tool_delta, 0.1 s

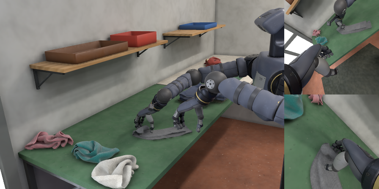R -20 614 1259, -3 100 2, -86 -3 51, 62, tips 15 8 124, 21 86 125, 4 86 125, -13 86 122, -28 88 110. L 158 454 932, 0 100 0, 77 0 -64, 52, tips 15 -13 124, 21 -80 125, 4 -80 125, -13 -81 122, -27 -83 109. Base. Camera 647, -2 32 95, 100 5 0

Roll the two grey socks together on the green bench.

R500499499500500500501t500500500i500500500m500500500r500500500l500500500 L500500500500500500501t500500500i500500500m500501500r500500500l500500500 B500500500
